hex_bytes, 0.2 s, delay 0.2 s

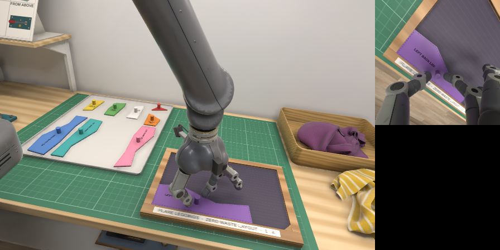R 59 435 408, 4 100 3, 85 -5 53, 27, tips 0 -26 175, 30 110 169, 0 24 178, -30 110 168. Camera 485, 4 50 86, 100 -8 0

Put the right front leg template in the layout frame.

8B57DA7117FA803797CF68008008008008267DB8008008008008007F2
